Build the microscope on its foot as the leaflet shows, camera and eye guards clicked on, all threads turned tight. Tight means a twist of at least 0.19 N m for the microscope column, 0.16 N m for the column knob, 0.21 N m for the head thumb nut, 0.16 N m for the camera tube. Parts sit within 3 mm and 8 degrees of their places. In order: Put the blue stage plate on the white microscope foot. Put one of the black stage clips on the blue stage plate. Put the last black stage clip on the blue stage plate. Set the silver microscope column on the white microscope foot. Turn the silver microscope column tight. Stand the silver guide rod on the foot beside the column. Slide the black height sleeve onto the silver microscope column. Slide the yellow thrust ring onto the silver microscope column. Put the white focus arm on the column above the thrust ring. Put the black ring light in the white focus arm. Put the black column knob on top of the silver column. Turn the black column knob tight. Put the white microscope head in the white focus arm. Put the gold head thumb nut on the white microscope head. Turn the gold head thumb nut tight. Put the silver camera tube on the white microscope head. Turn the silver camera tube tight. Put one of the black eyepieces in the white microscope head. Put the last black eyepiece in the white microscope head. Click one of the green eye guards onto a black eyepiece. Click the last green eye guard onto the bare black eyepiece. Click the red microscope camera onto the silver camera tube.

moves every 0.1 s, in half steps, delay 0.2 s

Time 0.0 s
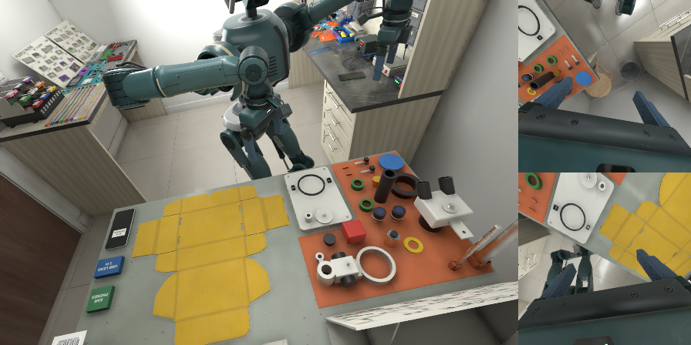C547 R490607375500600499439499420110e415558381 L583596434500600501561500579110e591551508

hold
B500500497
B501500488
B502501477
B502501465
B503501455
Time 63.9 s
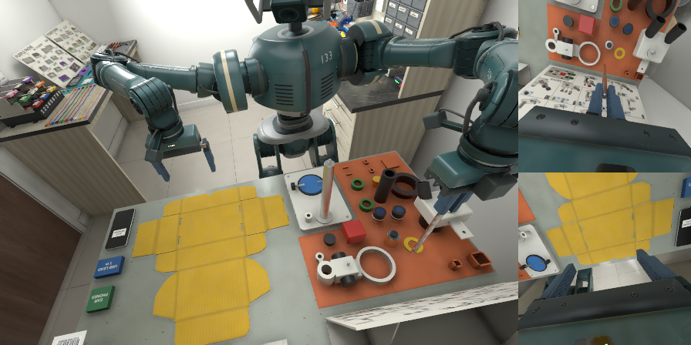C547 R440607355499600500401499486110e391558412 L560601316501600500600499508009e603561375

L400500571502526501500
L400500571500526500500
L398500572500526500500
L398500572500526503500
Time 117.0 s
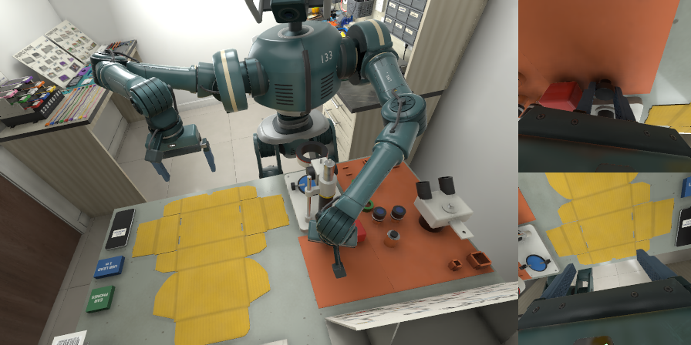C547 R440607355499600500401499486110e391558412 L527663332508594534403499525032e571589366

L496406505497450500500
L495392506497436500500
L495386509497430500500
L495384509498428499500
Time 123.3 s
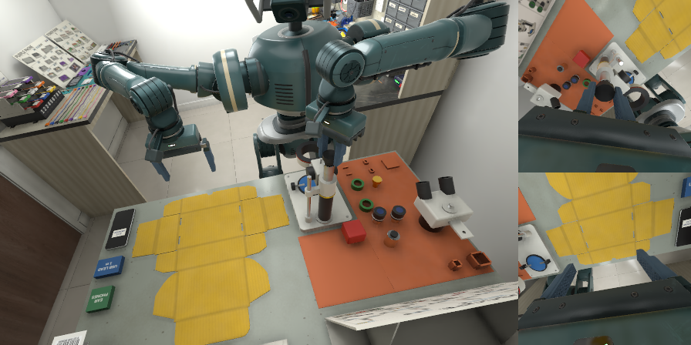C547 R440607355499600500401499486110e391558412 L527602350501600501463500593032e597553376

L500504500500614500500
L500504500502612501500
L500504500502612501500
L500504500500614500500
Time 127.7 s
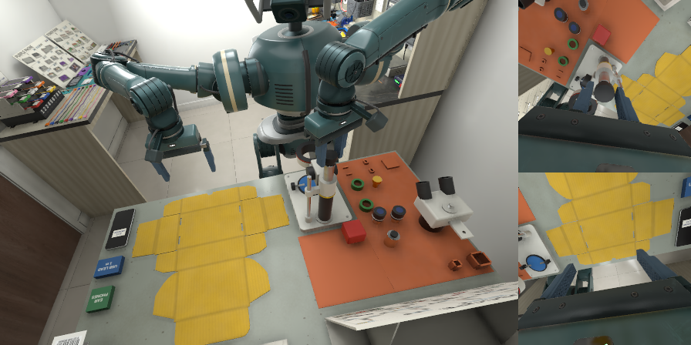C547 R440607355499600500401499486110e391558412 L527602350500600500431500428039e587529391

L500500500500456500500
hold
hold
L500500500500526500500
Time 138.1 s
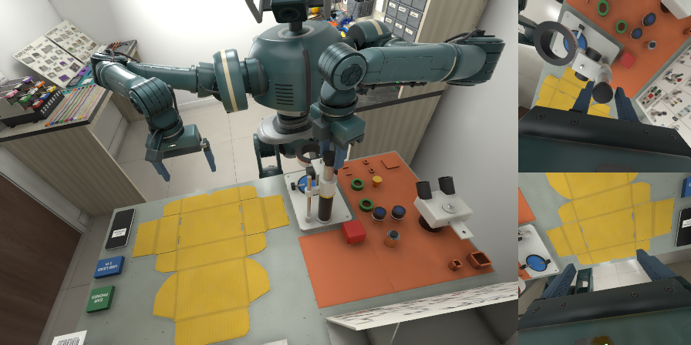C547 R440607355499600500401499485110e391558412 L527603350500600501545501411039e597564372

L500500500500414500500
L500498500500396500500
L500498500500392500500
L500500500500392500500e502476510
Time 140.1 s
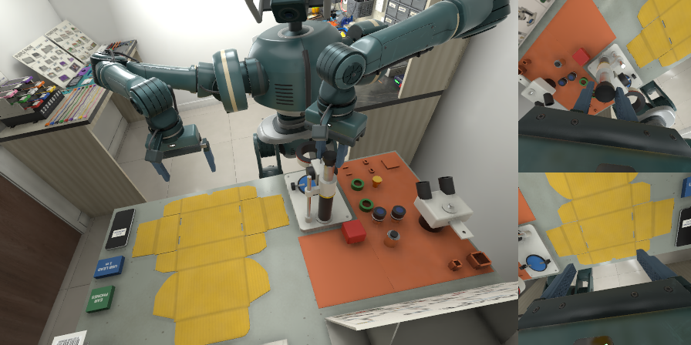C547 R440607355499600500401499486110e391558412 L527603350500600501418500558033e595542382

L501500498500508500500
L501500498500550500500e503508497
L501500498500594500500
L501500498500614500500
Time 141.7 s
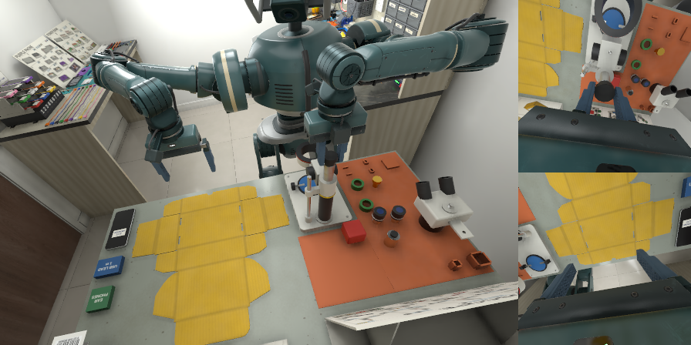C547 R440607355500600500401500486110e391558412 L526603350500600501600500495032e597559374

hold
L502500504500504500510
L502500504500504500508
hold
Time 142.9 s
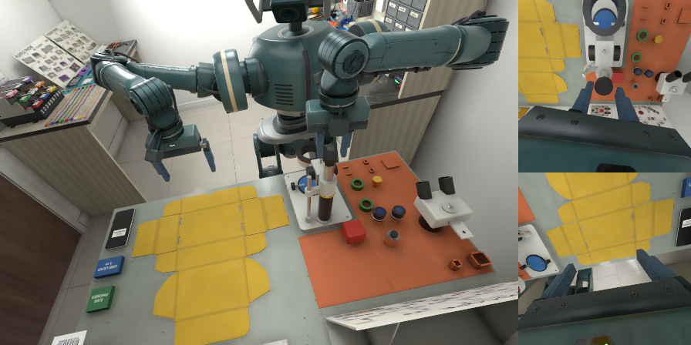C547 R440607355500600500401499486110e391558412 L528596350500600500600500498040e597556375

L570498489500420500500
L574506488500412500500e557492531
L573516489500410500524e555494531
L570526489502408501500e553502530
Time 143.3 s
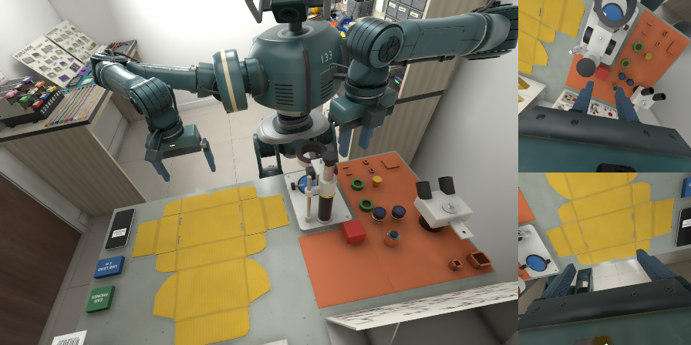C547 R440607355500600500401499486110e391558412 L542595347500600500586500551040e608554380

L569534491502408501540
L567538490501410498534
L566540488501410498540
L564540490500408500540
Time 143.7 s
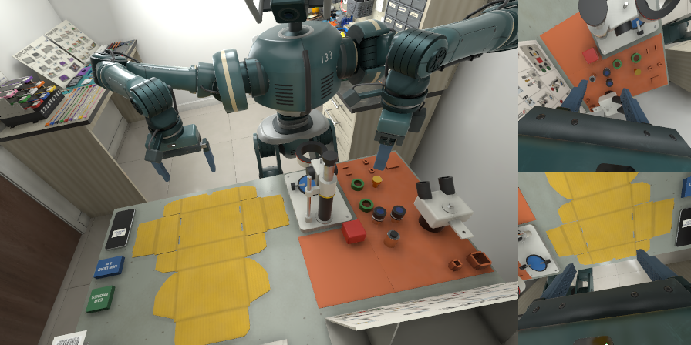C547 R440607355500600500401499486110e391558412 L557602345500600501534500594070e619555387

L566540491500408500500e540510530
L567540490500408500500e534510528
L566540488500408500500e532510528
L564540490500410500500
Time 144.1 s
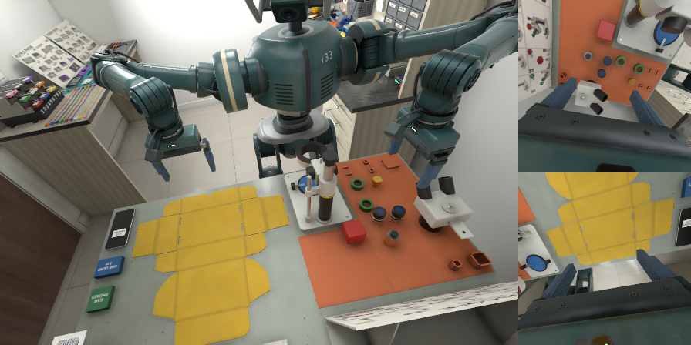C547 R440607355500600500401499486110e391558412 L573612343500600501457499590110e628558393

L567540490500410500500
L567542490501408498500
L564540490501410498500
L559538491498416499500
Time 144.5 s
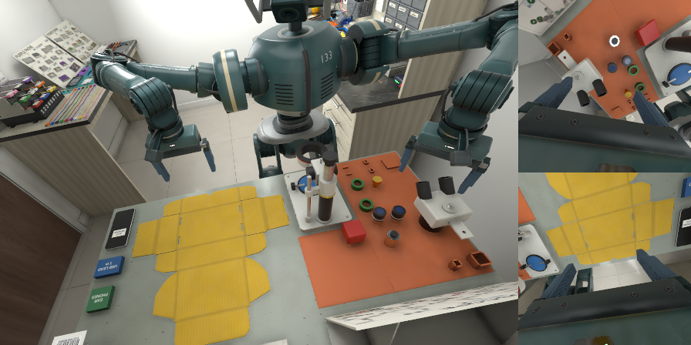C547 R440607355499600500401499486110e391558412 L586620341500600501413499550110e634562398

L555534493498424499500e516510518
L543526494500442500500e510504513
L529520495500460500500
L512518497500480500500
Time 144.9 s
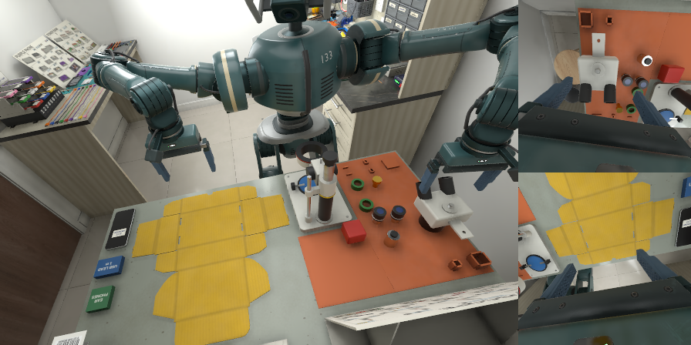C547 R440607355499600500401499486110e391558412 L598628339500600501400500496110e638565402

L504518498500494500500
L500512500
hold
L500500500
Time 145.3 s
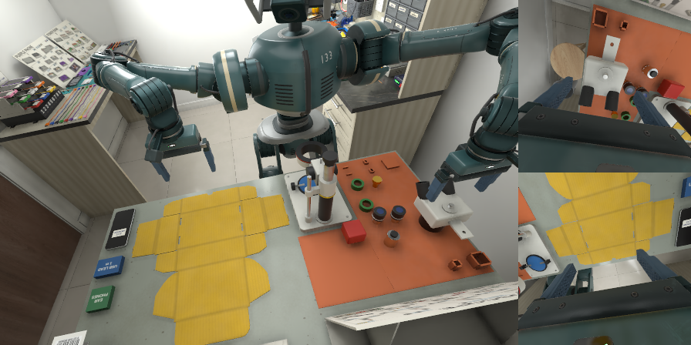C547 R440607355499600500401499486110e391558412 L599631339500600501401500487110e639566402

hold
L500502500
L502518501
L502534501
L502546501
L500552500
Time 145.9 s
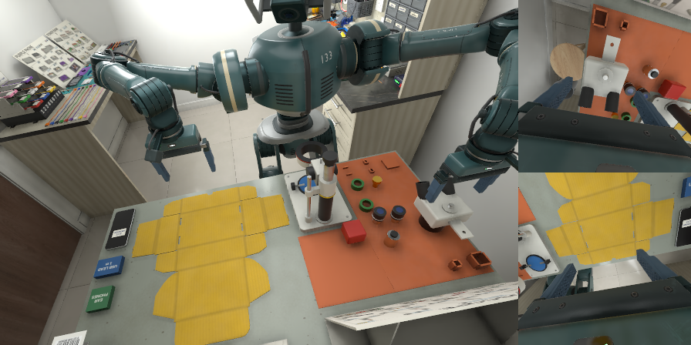C547 R440607355499600500401499486110e391558412 L600635339500600501401500487110e639568402

L499556502
L499552502
L500540500
L501524498
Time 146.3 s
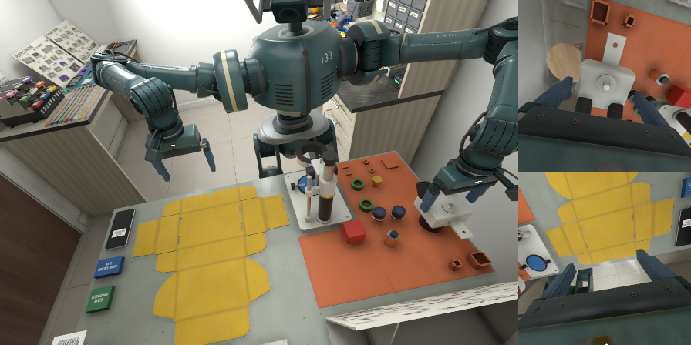C547 R440607355499600500401499486110e391558412 L599645339500600501401500487110e639572401

L500512500
hold
L500500500
L500500500500500500460
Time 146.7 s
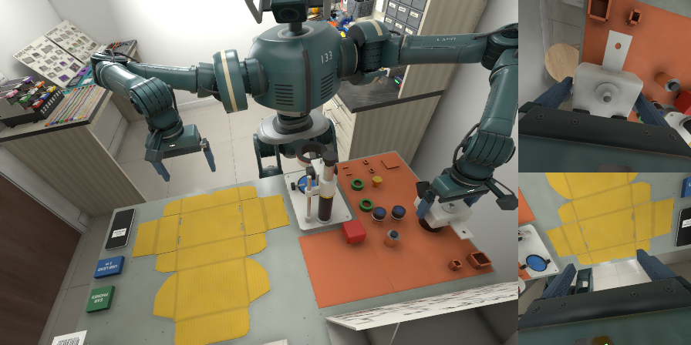C547 R440607355499600500401499486110e391558412 L599650339500600501401500487110e639574400

L500500500500500500460
L500500500500500500460
L500498500500500500460
L500498500500500500490
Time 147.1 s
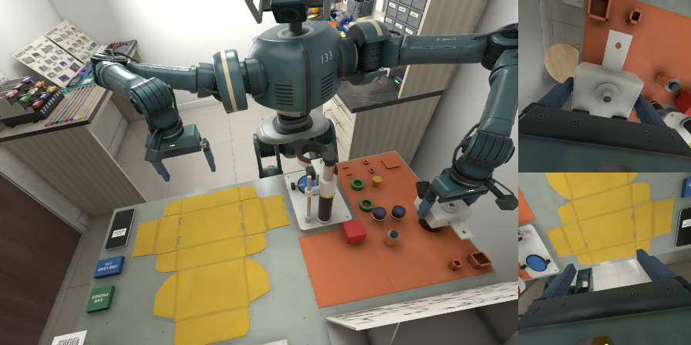C547 R440607355499600500401499486110e391558412 L599650339499600500401500487094e639574400

L500498500500500500490
L500498500500500500490
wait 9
L496474505
L490450515e504474514
L471432543
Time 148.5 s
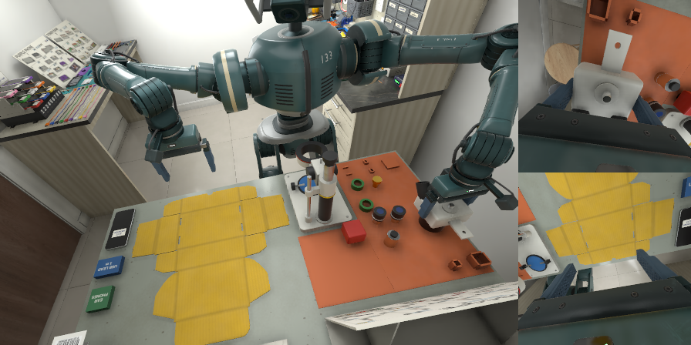C547 R440607355499600500401499486110e391558412 L599649340500600501401500487094e639573400

L451426574
L438426586
L432428584
L423430577500500500500e491462505
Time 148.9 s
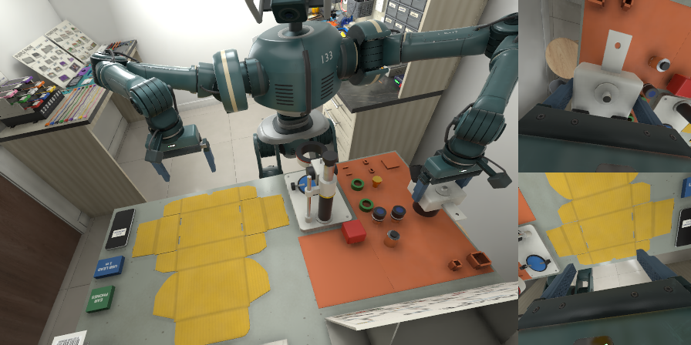C547 R440607355499600500401499486110e391558412 L590635353500600500401500487094e642567407

L415428568e478452490
L407426559e466448475
L405426555e455442469
L402426552e444436468
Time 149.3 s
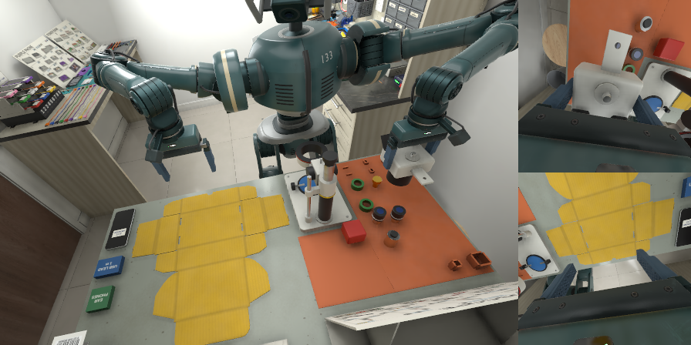C547 R440607355499600500401499486110e391558412 L573620368500600500401500487094e638558406

L400428551e435436469
L395436544e423438464
L391448533e410440462
L384464520
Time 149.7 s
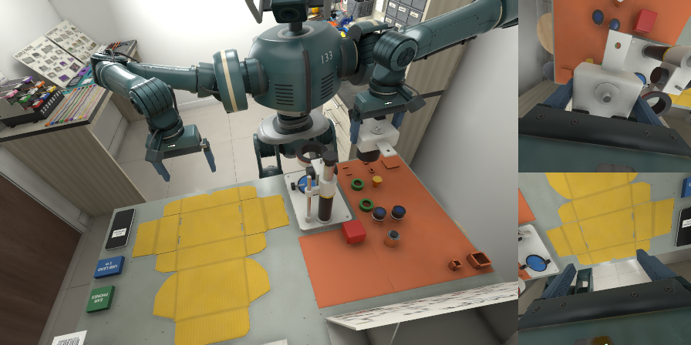C547 R440607355499600500401499486110e391558412 L552606379501600500401501487094e624544398

L380480509
L395490503
L420496500499500502500
L456504498
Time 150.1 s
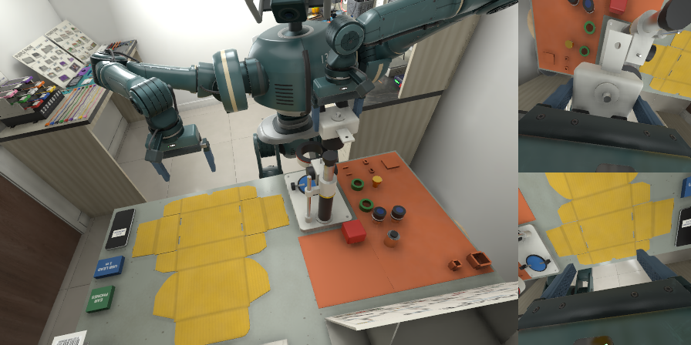C547 R440607355499600500401499486110e391558412 L531602382501600500401501487094e602536389

L481510498
hold
hold
L500494500
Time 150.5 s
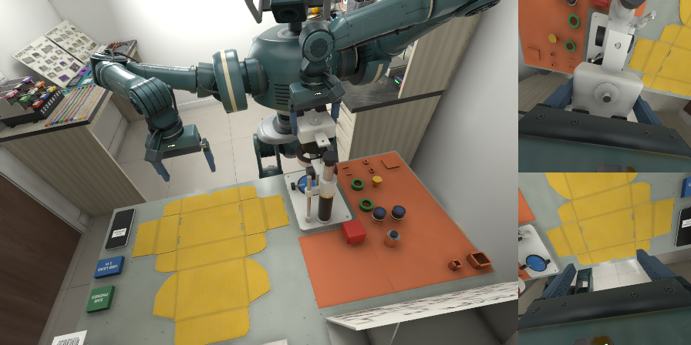C547 R440607355499600500401499486110e391558412 L522605381501600499401500486094e596536387

hold
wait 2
L499496502
hold
hold
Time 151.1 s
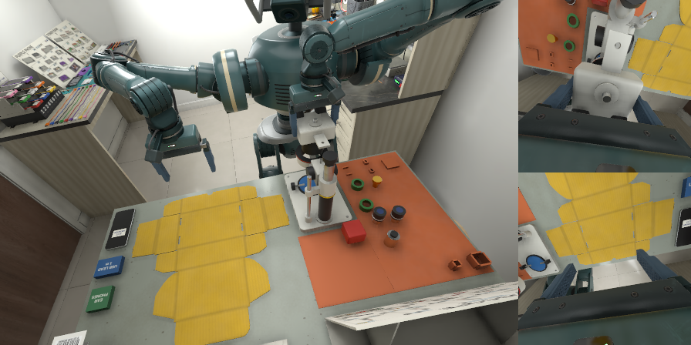C547 R440607355499600500401499486110e391558412 L522605381500600499401500486094e596536387

L500494500
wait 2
L500500503501500506500
L501504506500500510500
L502504504499498507500
L500500500
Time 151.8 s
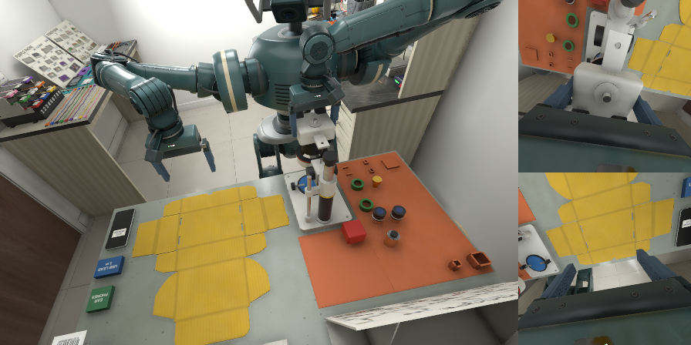C547 R440607355499600500401499486110e391558412 L522606382496600499401496486094e598537387

L500498497
hold
L503496497
L503496497
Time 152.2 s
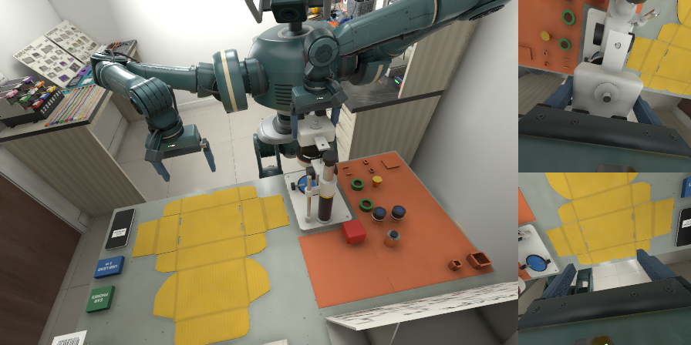C547 R440607355499600500401499486110e391558412 L523607382496600499401496486094e599537387

L502496501
L502496504
L500498503
L497500500500500497500
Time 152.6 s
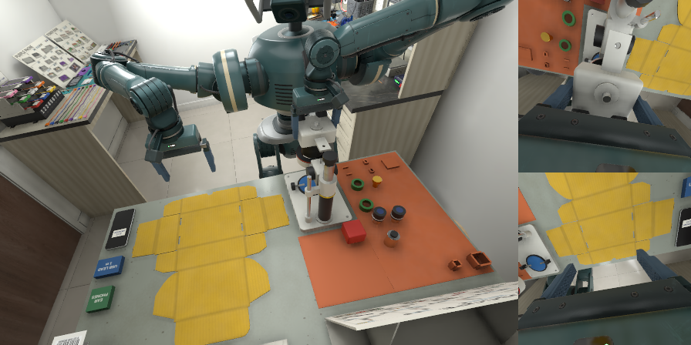C547 R440607355499600500401499486110e391558412 L523607381496600499401496486094e599537387

L494500501501500493500
L493500499502500491500
hold
hold
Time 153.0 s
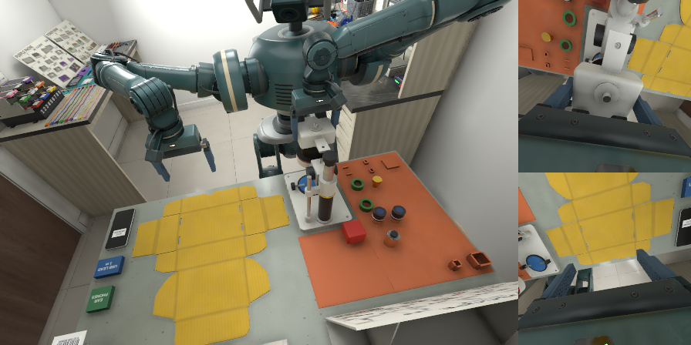C547 R440607355499600500401499486110e391558412 L522608381499600499401499486094e596537386

hold
hold
L499512502
L500530500
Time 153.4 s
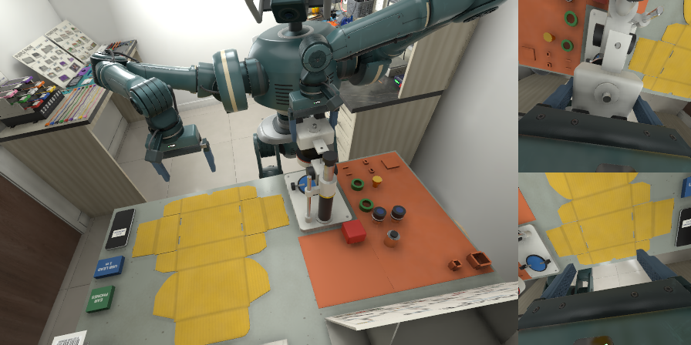C547 R440607355499600500401499486110e391558412 L522609381500600500401500486094e595537385

L502534501
L500526500
L500518500
L499510502
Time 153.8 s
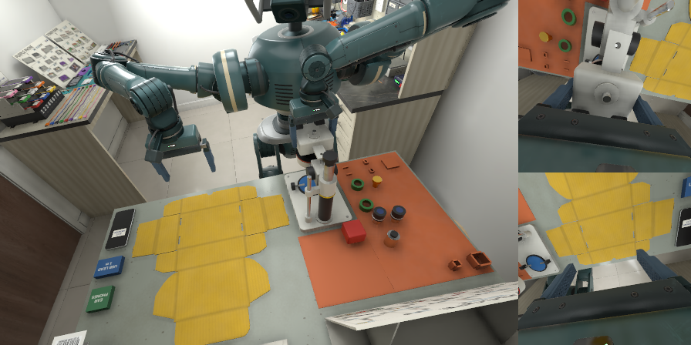C547 R440607355499600500401499486110e391558412 L522616381500600500401500486094e594539383

L500502500
hold
hold
hold
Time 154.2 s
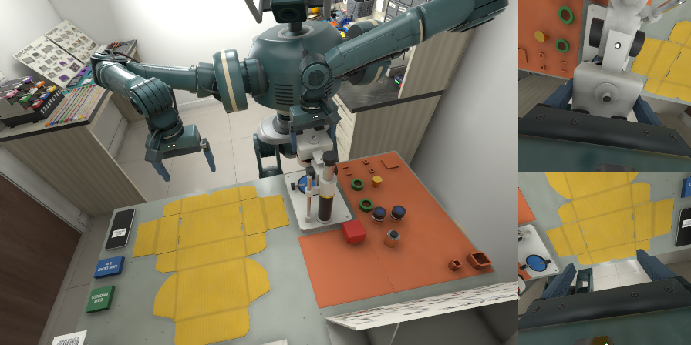C547 R440607355499600500401499486110e391558412 L522619381500600500401500486094e594540382

L499498502
L499502502
L502506501
L502504501
